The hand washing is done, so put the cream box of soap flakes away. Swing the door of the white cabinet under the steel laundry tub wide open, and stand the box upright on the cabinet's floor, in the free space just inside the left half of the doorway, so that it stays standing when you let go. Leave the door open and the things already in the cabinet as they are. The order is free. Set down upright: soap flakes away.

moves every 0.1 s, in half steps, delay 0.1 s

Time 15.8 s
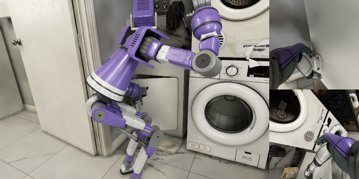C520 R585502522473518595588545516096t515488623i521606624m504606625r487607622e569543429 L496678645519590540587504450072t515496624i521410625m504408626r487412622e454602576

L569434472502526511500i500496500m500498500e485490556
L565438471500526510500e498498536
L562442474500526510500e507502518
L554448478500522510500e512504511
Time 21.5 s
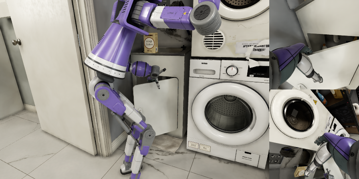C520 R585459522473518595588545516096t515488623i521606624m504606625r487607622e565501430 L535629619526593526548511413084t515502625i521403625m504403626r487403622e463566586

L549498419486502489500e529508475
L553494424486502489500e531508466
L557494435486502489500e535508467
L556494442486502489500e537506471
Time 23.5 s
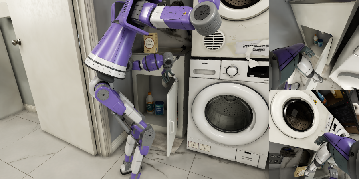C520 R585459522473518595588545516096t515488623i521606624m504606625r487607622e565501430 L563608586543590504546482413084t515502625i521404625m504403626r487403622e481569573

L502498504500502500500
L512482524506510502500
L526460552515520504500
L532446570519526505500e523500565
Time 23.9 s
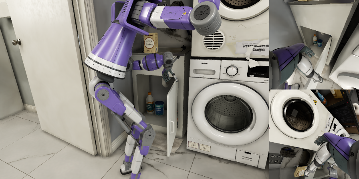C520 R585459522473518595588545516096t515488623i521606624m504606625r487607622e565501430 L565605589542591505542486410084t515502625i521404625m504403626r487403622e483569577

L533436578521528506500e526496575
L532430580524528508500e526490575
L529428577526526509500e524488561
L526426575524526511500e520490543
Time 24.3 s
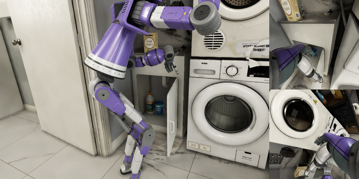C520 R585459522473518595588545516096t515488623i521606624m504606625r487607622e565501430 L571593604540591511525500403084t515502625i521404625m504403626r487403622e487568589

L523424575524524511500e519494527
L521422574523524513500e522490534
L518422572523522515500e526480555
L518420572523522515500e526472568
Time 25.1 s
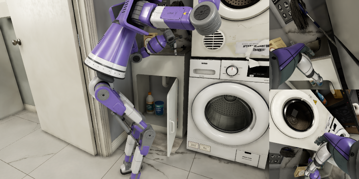C520 R585459522473518595588545516096t515488623i521606624m504606625r487607622e565501430 L579559637526592530487535407084t515502625i521404625m504403626r487403622e498559612

L506414568514518521500e527450563
L500414566509518522500e525446559
L496412565506518522500e520444556
L490412563503518520500e517440553
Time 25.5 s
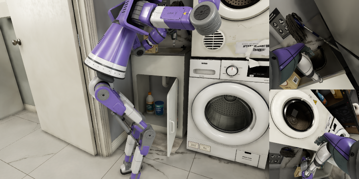C520 R585459522473518595588545516096t515488623i521606624m504606625r487607622e565501430 L580540652516592536468539414084t515502625i521404625m504403626r487403622e503548626

L481410561501518518500e510438553
L471412558497520518500e499432554
L463412555492520517500e493430552
L450412550489522514500
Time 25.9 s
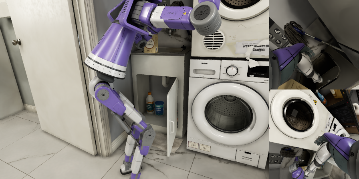C520 R585459522473518595588545516096t515488623i521606624m504606625r487607622e565501430 L576521665508593535450534420084t515502625i521404625m504403626r487403622e506535638

L439418544486524509500
L427436540484526501500e445456536
L412454539483528492500e408468535
L411496535488518486500e399510511
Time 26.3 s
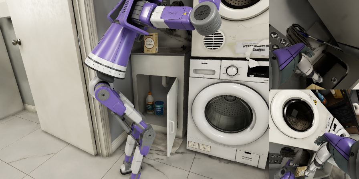C520 R585459522473518595588545516096t515488623i521606624m504606625r487607622e565501430 L563504675506597524435522428084t515502625i521404625m504403626r487403622e499522647

L413534535496504482500e402550483
L422550533501490486500e425566466
L423550532504482491500e449568458
L432542526506482495500
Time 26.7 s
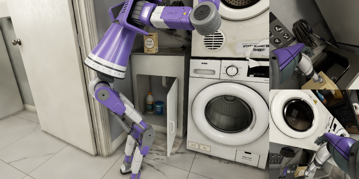C520 R585459522473518595588545516096t515488623i521606624m504606625r487607622e565501430 L545508682519596519433527430084t515502625i521404625m504403626r487403622e480530645

L444532520504484498500
L466518512503490500500
L489506504502496501500
L500502500
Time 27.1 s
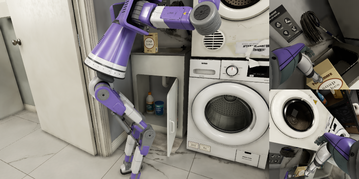C520 R585459522473518595588545516096t515488623i521606624m504606625r487607622e565501430 L533515686520595525442531425084t515502625i521404625m504403626r487403622e474539638

hold
hold
L500500500
L500506500500498500500t500498500i500505500m500504500r500504500
L500524503500496500500t500492500i500511500m500510500r500509500
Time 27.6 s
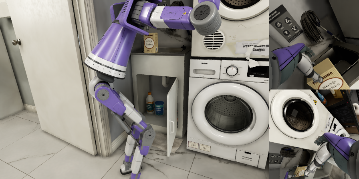C520 R585459522473518595588545516096t515488623i521606624m504606625r487607622e565501430 L533515686519595525442531425084t515502625i521404625m504403626r487403622e474539638

L500540503500496500500t500490500i500513500m500511500r500511500
L499548502500496500500t500491500i500512500m500512500r500511500
L500550500498496499500t500491499i500512500m500512499r500511500
L500548500t500491500i500512500m500512500r500512500
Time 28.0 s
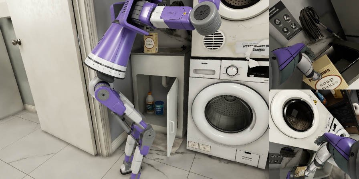C520 R585459522473518595588545516096t515488623i521606624m504606625r487607622e565501430 L533522687518595525444531423062t515493625i521417625m504415626r488414622e473544634

L500540500t500491500i499500500m500501500r500512500
L500536500t500495500i500501500m500499500r500501499
L500528500t501487499i500505499m500500499r500502499
L500518500t501481497i500513498m500505498r501503499
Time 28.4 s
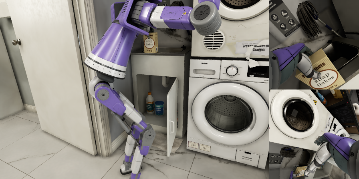C520 R585459522473518595588545516096t515488623i521606624m504606625r487607622e565501430 L533530687518595525445531422054t515490625i521420626m504420626r487422622e472549628

Lt501482498m500505499r500502500
Lt501480497i499515498m500508499r500503500
hold
hold
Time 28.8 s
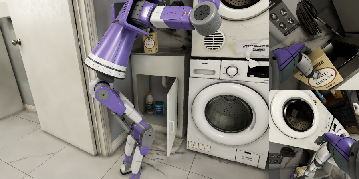C520 R585459522473518595588545516096t515488623i521606624m504606625r487607622e565501430 L533532687518595525445531422051t514488624i521421625m504421625r487421622e471550627

L501496498
L498474496
L489458484499502502500
L466454456499504502500
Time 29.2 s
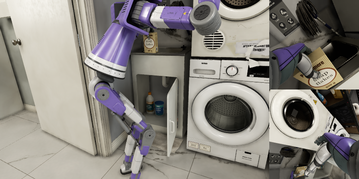C520 R585459522473518595588545516096t515488623i521606624m504606625r487607622e565501430 L533531686518595524445530422050t515489624i520423625m504423625r487423622e471549628

L445470430498506503500
L438492420496508505500e454508478
L441514430495508504500e425508463
L448550450495508504500e425526433
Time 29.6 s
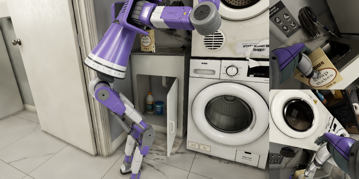C520 R585459522473518595588545516096t515488623i521606624m504606625r487607622e565501430 L523525674517596522441528424050t515489624i520423625m504423625r487423622e467549627

L458580473498508503500e446544406
L468596489499508502500
L474600495499508502500
L474602498499506502500
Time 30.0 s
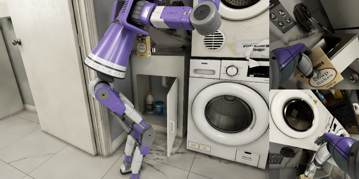C520 R585459522473518595588545516096t515488623i521606624m504606625r487607622e565501430 L514540667517597519436526427050t515489624i520423625m504423625r487423622e455557609

L476600499499506502500
L478600499499506502500
L480600500499504502500e496510429
L483602499e503510440
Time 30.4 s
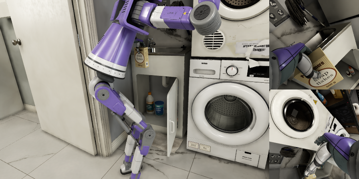C520 R585459522473518595588545516096t515488623i521606624m504606625r487607622e565501430 L509563666517597517433524430050t515489624i520423625m504423625r487423622e450561589

L487602500500502500500e505506451
L489602502499500502500e509506462
L493600502e515506471
L498600503499496502500
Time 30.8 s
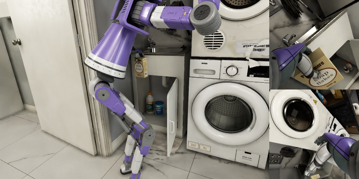C520 R585459522473518595588545516096t515488623i521606624m504606625r487607622e565501430 L505586667517597516432523431050t515489624i520423625m504423625r487423622e452563578

L501602506499494502500
L505600506499494502500
L506600505499492502500
L509600504499490502500e540514503
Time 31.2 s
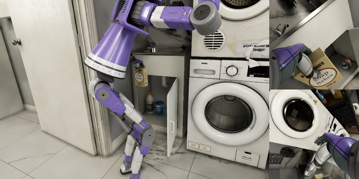C520 R585459522473518595588545516096t515488623i521606624m504606625r487607622e565501430 L505609668515598516434522428050t515489624i520423625m504423625r487423622e456564575

L512598507499488502500t501478497i501512498m500504499r500502499
L516598509499488502500
L516594509499488502500
L514586508499488502500
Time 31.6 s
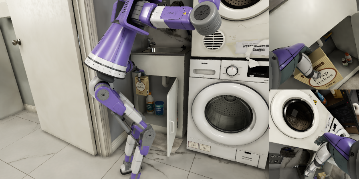C520 R585459522473518595588545516096t515488623i521606624m504606625r487607622e565501430 L508632669513598515440520423050t515489624i521423625m504423625r487423621e464567578

L512574507499488502500
L512558507499492502500
L509542504499494502500
L503520502
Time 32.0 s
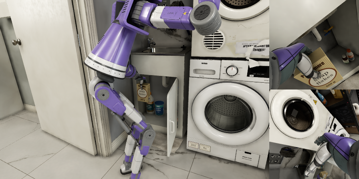C520 R585459522473518595588545516096t515488623i521606624m504606625r487607622e565501430 L511649671511598515446519418050t515489624i522424625m504423625r487423621e470568585

hold
hold
hold
hold
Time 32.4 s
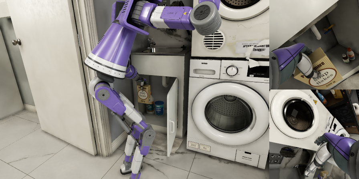C520 R585459522473518595588545516096t515488623i521606624m504606625r487607622e565501430 L511652671510598515447518417050t515489624i522424625m504423625r487423621e471568587

R500502500 Le506504495
R500506500 L500496500
R501510498e500508500 Le504510488
R501512498e501512498 L500496500502500501500e503514490
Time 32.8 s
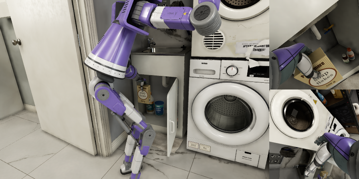C520 R585460522473518595588545516096t515488623i521606624m504606625r487607622e565502429 L511652671510598515447518417050t515489624i522424625m504423625r487423621e472568587

R500514500e504514501 Le504518485
R498516499e504516501 Le504520485
R501520498e503520500 Le502524484
R501522498e503522500 Le504524485
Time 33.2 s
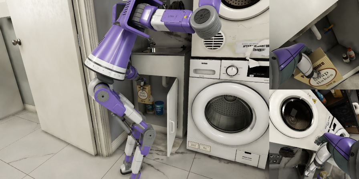C520 R585463522473518595588545516096t515488623i521606624m504606625r487607622e565505429 L511652671510598515447518417050t515489624i522424625m504423625r487423621e472572584

R500524500e504524501 Le505526484
R498526499e504528501 Le502528484
R498530499e503530500 Le502530484
R500532500e503530500 Le502532484
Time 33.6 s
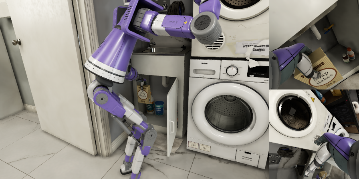C520 R585468522473518595588545516096t515488623i521606624m504606625r487607622e566510429 L511652671510598515447518417050t515489624i522424625m504423625r487423621e473577581

R500534500e503532500 L500496500e502534484
R498534499e503534500 Le501534486
R498538499e503538500 Le501536486
R501538498e503538500 Le500536487
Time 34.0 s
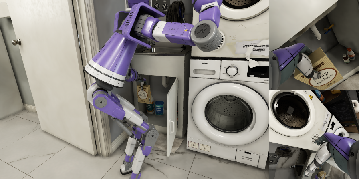C520 R585476522473518595588545516096t515488623i521606624m504606625r487607622e566518429 L511652671510598515447518417050t515489624i522423625m504423625r487423621e473584578

R501540498e503538500 Le500536490
R500542500e501540498 Le500536490
R500546500e500542497 L500496500e500538490
R501544498e500540497 Le499538492
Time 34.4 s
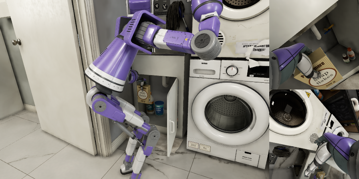C520 R585486522473518595588545516096t515488623i521606624m504606625r487607622e567529429 L511652671510598515447518417050t515489624i522424625m504423625r487423621e473594575

R498546499e501542498 Le499538494
R498546499e501544498 L500496500e498538496
R501546498e500542497 Le498536496
R501546498e500542497 Le497536498
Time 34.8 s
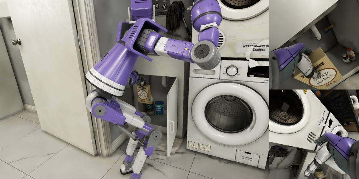C520 R585495522473518595588545516096t515488623i521606624m504606625r487607622e567536428 L511651671510598515447518417050t515489624i522424625m504423625r487423621e473600574

R500542500e504540498 Le498538499
R500540500e507540500 Le497540500
R500542500e507540500 Le496540502
R500542500e506540499 Le495538504
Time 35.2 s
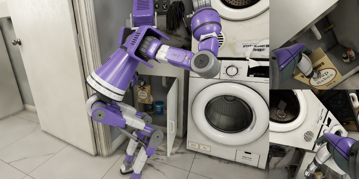C520 R585504522473518595588545516096t515488623i521606624m504606625r487607622e567545428 L511651671510598515447518417050t515489624i522424625m504423625r487423621e473609573

R500540500e506540499 Le496538505
R500540500e506540499 Le496538505
R500540500e506540499 Li499512498r501501500e497540508
R500540497e507540500 Le496540509
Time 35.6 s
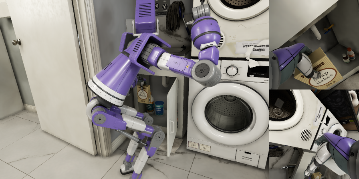C520 R585513522473518595588545516096t515488623i521606624m504606625r487607622e568554427 L511651671510598516447518417050t515489624i522424625m504423625r487423621e472617574

R498542499e508542499 Le494540511
R500540500e508540499 Le494540511
R500538500e510538500 Le495540514
R501536498e512536501 Le493540515
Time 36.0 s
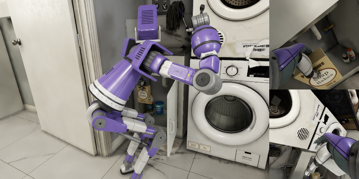C520 R585522522473518595588545516096t515488623i521606624m504606625r487607622e570563427 L511651671510598516447518417050t515489624i521423625m504423625r488423621e471626576

R498536499e512536501 Le492540517
R498534499e513534503 L498498499e494540518
R500530500e512532501 Le494536518
R500528500e507528500 L500498500e495528516
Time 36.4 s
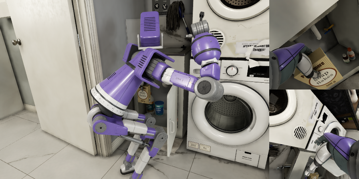C520 R585530522473518595588545516096t515488623i521606624m504606625r487607622e572571427 L511651671510598516447518417050t515489624i521423625m504423625r488423621e470635579

R498524499e504524498 Le495522514
R498524499e503522500 Le495520514
R501520498e503520500 Le496518512
R500518500e503518500 Le497516510
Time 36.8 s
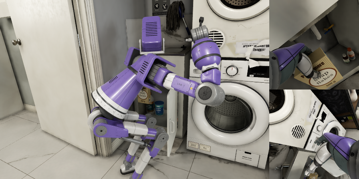C520 R585535522473518595588545516096t515488623i521606624m504606625r487607622e574576427 L511652671510598515447518417050t515489624i521423625m504423625r488423621e469640582

R500514500e503514500
R498512499e501514498 L500500500
R498510499
R500508500
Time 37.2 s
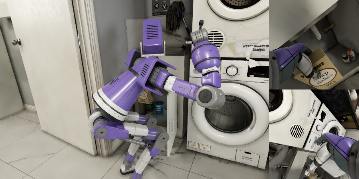C520 R585538522473518595588545516096t515488623i521606624m504606625r487607622e574579427 L511652671510598515447518417050t515489624i521423625m504423625r488423621e468643584

hold
R500502500
hold
hold
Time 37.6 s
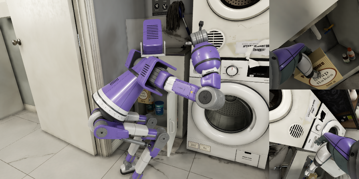C520 R585539522473518595588545516096t515488623i521606624m504606625r487607622e574580427 L511652671510598515447518417050t515489624i521423625m504423625r488423621e468643584

L513524515500502500500
L527550531
L536568542500502500500e533518520
L540574546502502501500e537518524
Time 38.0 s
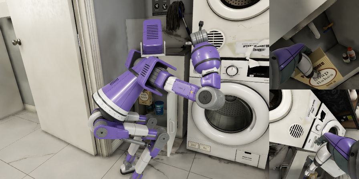C520 R585539522473518595588545516096t515488623i521606624m504606625r487607622e574580427 L515659675510598515446518418050t515489624i521423625m504423625r488423621e470644585

L542578547502502501500e537514524
L540578546e536510525
L539582545e538508529
L536582545e537506531
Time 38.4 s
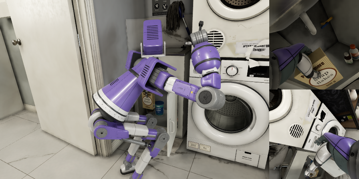C520 R585539522473518595588545516096t515488623i521606624m504606625r487607622e574580427 L523677686510598515445518418050t515488624i521423625m504423625r488423621e478647591

L533582545e539504535
L533584543e541502536
L533584543503498500500
L533584543
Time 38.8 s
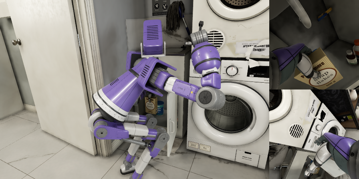C520 R585539522473518595588545516096t515488623i521606624m504606625r487607622e574580427 L531698696510598515445518418050t515488624i521423625m504423625r488423621e488648600

L528582542500496500500
L525574537
L522566527
L515558519t502479497m500505499r499501500
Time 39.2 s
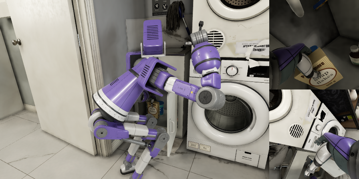C520 R585539522473518595588545516096t515488623i521606624m504606625r487607622e574580427 L536713703509598515447518417050t515488624i521423625m504423625r488423621e494646610

L509548512
L502534507
L499516502
hold
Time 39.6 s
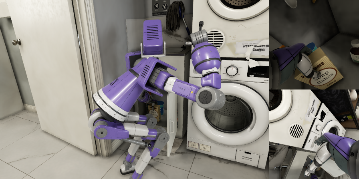C520 R585539522473518595588545516096t515488623i521606624m504606625r487607622e574580427 L538723705509598516447518417050t515488624i521423625m504423625r487423621e499642619

hold
hold
L500500500
L500504500
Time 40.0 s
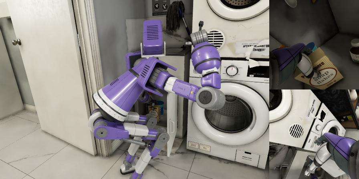C520 R585539522473518595588545516096t515488623i521606624m504606625r487607622e574580427 L538723705509598516447518417050t515488624i521423625m504423625r487423621e499642619

L500506503
L500506503
L500506500
L500506500
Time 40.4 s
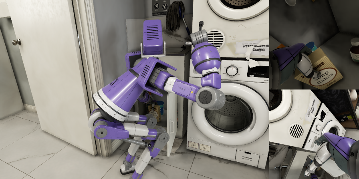C520 R585539522473518595588545516096t515488623i521606624m504606625r487607622e574580427 L538725705509598516447518417050t515488624i521423625m504423625r487423621e499641621

L500508500
L498498499
hold
Lt500479497
